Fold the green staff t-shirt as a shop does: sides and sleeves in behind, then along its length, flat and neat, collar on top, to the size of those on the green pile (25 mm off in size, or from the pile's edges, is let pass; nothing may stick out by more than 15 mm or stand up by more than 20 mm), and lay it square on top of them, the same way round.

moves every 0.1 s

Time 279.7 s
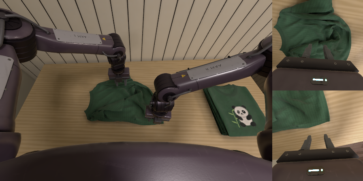C558 R526651295500600499599500486044e589548303 L476646350500600500600500504040e428539308 E500558

R518507502500497500500 L482503489
R515506503501498500500e512499494 L484503489500501500500
R512506503501498500500e508498496 L485502489
R511507502500498500500 L486503488
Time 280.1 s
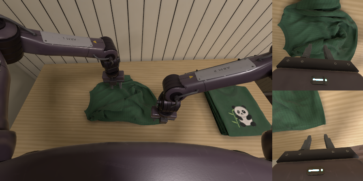C558 R532654297500600500599500489044e595547299 L469647345500600500600500503040e420538306 E500558

R510508502500498500500 L487504485500501500500
R509508502500498499500 L487505482
R509509502500498499500 L487506480500501500497e488499495
R508510503500498500500 L486508478
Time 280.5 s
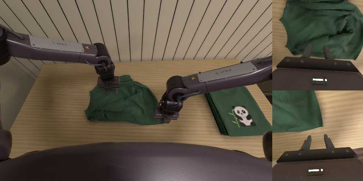C558 R536658298500600500600499493044e598549298 L464650338500600500600500502040e414538303 E500558

R508511503 L487509476e483507493
R508511502500498500500 L487510474e482509492
R508511502 L487510473500501500496e482512491
R508511503501498500500 L487509473e477518488
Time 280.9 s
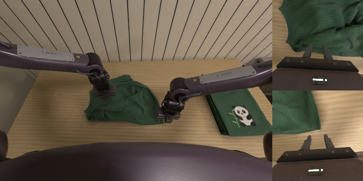C558 R540663300500600500600500495044e600551296 L458655327500600500600500501036e405541299 E500558

R507510503501498500500e507509495 L488509474e480516488
R506510502500498500500e508512494 L489510475e485510489
R506510501e505511495 L490509475500501500500e487512489
R506508502500499500500 L491508477e486511491
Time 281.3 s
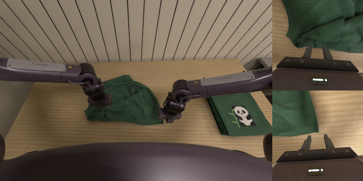C558 R543668301500600500600500498044e603556294 L453659316500600500600500500036e397547294 E500558

R505508502500498500500e500504499 L492508480e489511491
R503507502 L493507483e491509492
R502505501 L494505486500500500497
R502503500 L496503489
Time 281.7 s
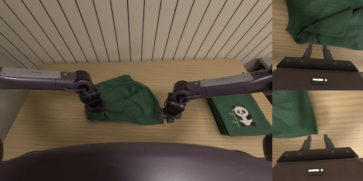C558 R544671302500600500600500499044e603557294 L450662310500600500600500500036e392551290 E500558

R502502500 L498501493
hold
L500500498
hold
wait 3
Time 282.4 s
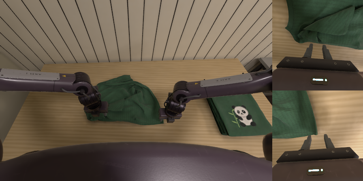C558 R544671302500600500600500499044e603557294 L450662308500600500600500500033e391551289 E500558

hold
hold
L501500501
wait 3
R500500499 L500500498
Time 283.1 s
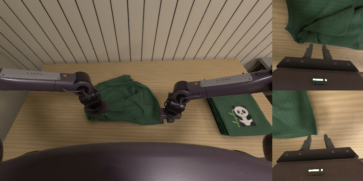C558 R544671302500600500600500499044e603557293 L450663309500600500600500500033e392551290 E500558

R500501499 L500502499
R500503499 L500504499
R500504499 L500506499
R500505499 L500509499
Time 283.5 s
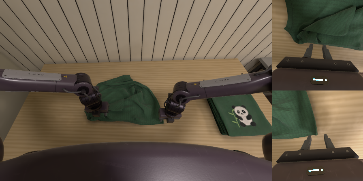C558 R544673302500600500600500499044e603558294 L450664309500600500600500500033e392552290 E500558

R500506499501499500500e501508498 L500510499
R500507499e502510497 L499511499500501500500
R500507498e502510497 L500512498
R500507499e500507499 L500512499
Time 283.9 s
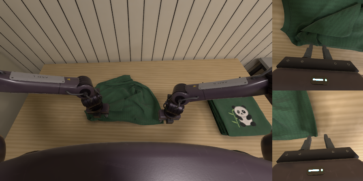C558 R544676302500600500600500500044e603562293 L450670309500600500600500499033e393555291 E500558

R500508499 L500512499e504512501
R500508499 L499512499e503512500
R500507499 L499512499e502513499
R499507499 L500511499500500500500
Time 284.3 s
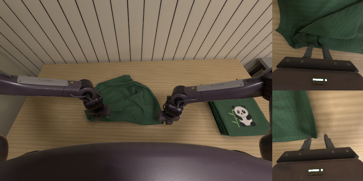C558 R544679302500600500600500500044e603564293 L450675309500600500600500499033e394559291 E500558

R499507499 L500510498
R500505499 L500509499
R501504499 L500507500
R500503499500500501500 L500505499
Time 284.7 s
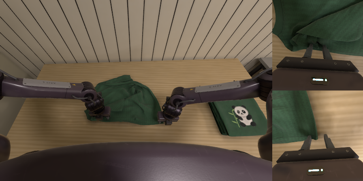C558 R544682302500600500600500500044e602565293 L450679309500600500600500499033e395562291 E500558

R500502499 L500503498
hold
L500500499
L500500500500500500494
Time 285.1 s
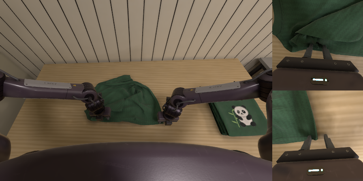C558 R544683302499600500600501500044e602566293 L450680309500600500600500499033e395563291 E500558

hold
hold
L500499499500500500490
L500499499500500500496
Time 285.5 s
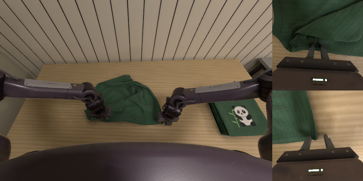C558 R544683302499600500600501500044e602566293 L450680309500600500600500499020e395563291 E500558

L500500499500500500505
hold
hold
L500499499500500500493
hold
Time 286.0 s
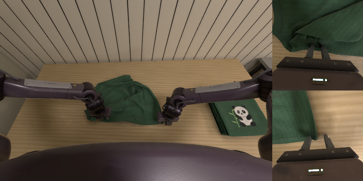C558 R544683302500600500600500500044e602566293 L450680309500600499600500499024e395563291 E500558

hold
hold
L500500499500500501496
hold
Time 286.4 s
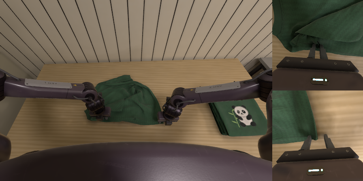C558 R544683302500600500600500500044e602566293 L450680309500600499600500499014e396563292 E500558

hold
hold
L499500499500500500496
hold
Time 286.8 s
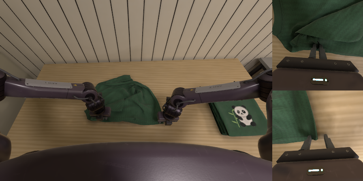C558 R544683302499600500600501500044e602566293 L450680309500600499600500499009e396563292 E500558

hold
L500499499
L500499499501500500497
hold
L500500499500500500504
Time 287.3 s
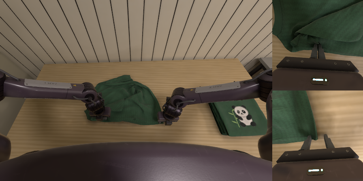C558 R544683302500600500600500500044e602566293 L450680309500600500600500499003e395563291 E500558

L500500499500500500495
hold
hold
hold
hold
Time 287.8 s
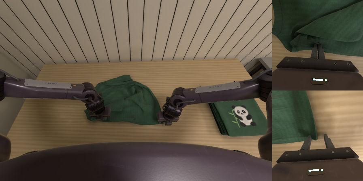C558 R544683302500600500600500500044e602566293 L450680309500600500600500499002e395563291 E500558

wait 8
R500501499
R500502499
R500502499
R500502499
hold
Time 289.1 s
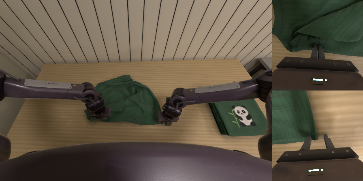C558 R544683302499600500600501500044e602566293 L450680309500600500600500499002e395563292 E500558

R500502499
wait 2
R500501499
R500501499500500499496
hold
R500501499500500500492
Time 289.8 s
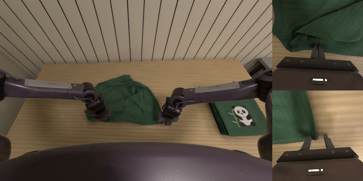C558 R544683302500600500600500500044e602566293 L450680309500600500600500499002e395563292 E500558

R499501499
R499502499500500499496
R498502499
R498501499500500500496
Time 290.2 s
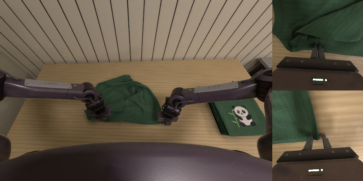C558 R543683303500600500600500500032e601566294 L450680309500600500600500499002e395563292 E500558

hold
R498502499500500499496
R497502499
R497501499500501500495
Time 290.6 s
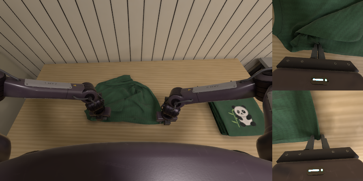C558 R542683303500600500600500501024e600567294 L450680309500600500600500499002e395563292 E500558

hold
R498502498501500500497
R497502498
R497502498500500500495
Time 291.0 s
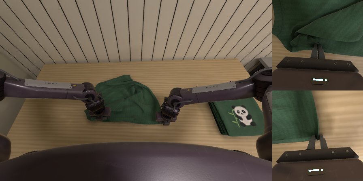C558 R541683303500600501600500500016e600567294 L450680309500600500600500499002e395563292 E500558

R497502499
R498502499500500500497
R498502499
R498502499500500500495
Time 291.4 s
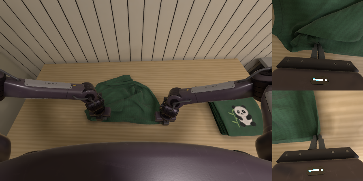C558 R541683303499600500600501500006e599567295 L450680309500600500600500499002e395563292 E500558

R497502499
R497502499
R497502499
hold
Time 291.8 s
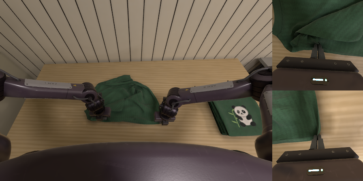C558 R539683303499600500600501500002e598567295 L450680309500600500600500499002e395563292 E500558

hold
R499502499
hold
hold
hold
R499501499
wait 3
R500500500 L501498499
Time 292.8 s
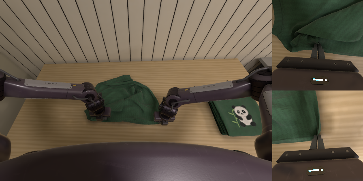C558 R539683303499600500600501500002e598568295 L450680309500600500600500499002e395563292 E500558

R501499500 L502496498
R502497502500499499500 L502494496500499500500
R503495504 L503491495500498500500
R504492505500499500500 L504489494500498500500
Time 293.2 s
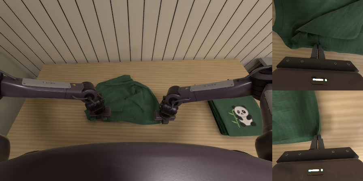C558 R540682304500600500600500501002e599567295 L451677307500600500600500501002e395562291 E500558

R504491505500498500500 L504488493500498500500
R504490506500498500500 L505486493500498500500
R505490507500498500500 L506485494500497500500
R505490508500497499500 L506486494500497500500
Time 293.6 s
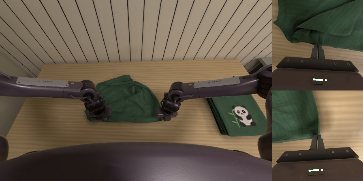C558 R542678307500600500600500505002e600563295 L453671305500600500600500505002e394560291 E500558

R504489509500497499500 L506487494500497500500
R503489511500497500500 L506486495500496500500
R503489512500496500500 L508485495500496500500
R504487515500495500500 L509484494500495500500
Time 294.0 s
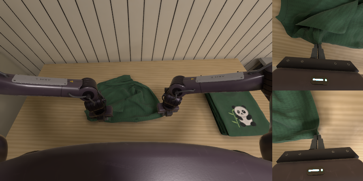C558 R544673313500600500599500510002e601560295 L456665303500600500599500510002e394558291 E500558

R504486517500494500500 L510483494500494500500
R504486520500493500500 L512482495500493500500
R504486521500492500500 L512481495500492500500
R504484523500491500500 L512481495500491500500e507492507
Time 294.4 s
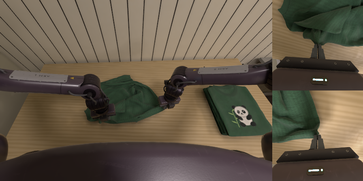C558 R545667322500600499598500521002e601556295 L461657301500600500598500522002e395556292 E500558

R504484524501491500500 L513481495499491500500e508492508
R503484525501491500500 L513481496500491500500e508492508
R503484525500491499500 L512482495500491500500
R502485524500491499500 L512483496500491500500
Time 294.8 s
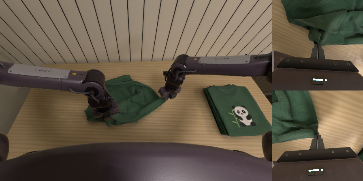C558 R547660333501600500594499535002e599551297 L467649299500600500594500535002e398552295 E500558

R502485523500491500500e489488508 L511485497500491500500e512490508
R502486522500491500500 L510487497500491500500e512485509
R501487521501491500500 L509488498500492500500e510489507
R499488519501492500500 L508489499500492500500e508494505
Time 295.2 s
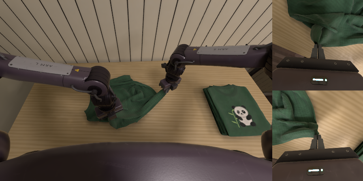C558 R547655343500600500588500547002e595547300 L471644298500600500588500547002e403548298 E500558

R497488519500492500500 L508491499500491500500e506494504
R495487519500491500500 L507491500500491500500e507494504
R493487519500491500500 L507491501500491500500e507492504
R492487520500491500500 L507491501500491500500e508489504
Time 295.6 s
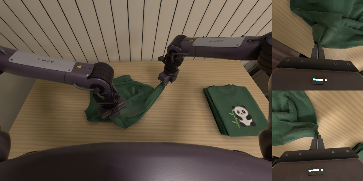C558 R545649352500600500581500558002e589544303 L475640299500600500581500559002e406545300 E500558

R490487521501490500500 L507492501500491500500e509489504
R488487520501490500500 L507492501500491500500
R487487520500491500500 L507492502500490500500e507491503
R486488520500491500500 L506493502500490500500e507487502
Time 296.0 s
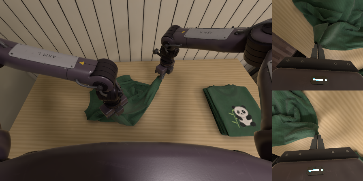C558 R540644362500600500572500569002e580541306 L478637300500600500572500570002e409540302 E500558

R486488519501491500500 L506493502500491500500e507489502
R486488518501491500500 L506492502500491500500
R487488517500491500500 L506493502500491500500
R487490515500492500500 L505495501500492500500e506497502
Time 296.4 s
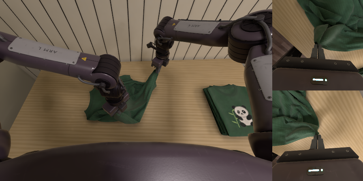C558 R534639370500600500562500579002e569540309 L480634301500600500562500579002e412537302 E500558

R487490515500492500500 L504495501500493500500e506492501
R488492513500493499500 L504495502500493500500e505492501
R489493511501494500500 L504495501500494500500e505494501
R492494508501495500500 L504496501501495500500e504496501
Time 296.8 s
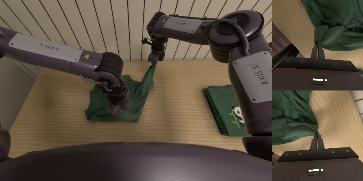C558 R529636377500600500554500584002e558541310 L482632302500600500554500584002e415534303 E500558

R494495506500496500500 L503497501500496500500e503497500
R495495504500497500500 L502498500500497500500
R497497501 L501498499
R499498499
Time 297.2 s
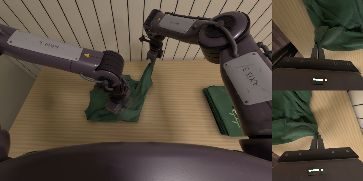C558 R526634379500600500551500586002e553542310 L483631303500600500551500586002e416532303 E500558

hold
hold
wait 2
R501500497
R502500496
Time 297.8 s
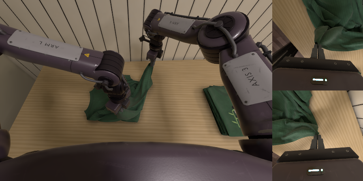C558 R526634379500600500551500586002e552542310 L483631303500600500551500586002e416532303 E500558

hold
R502499497
hold
hold
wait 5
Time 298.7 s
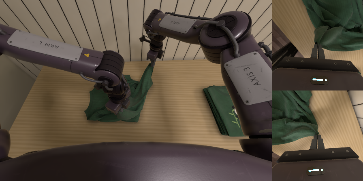C558 R527634379500600500551500586002e553542310 L483631303500600500551500586002e415532303 E500558

B500499500
B500494502
B499485505
B499475508
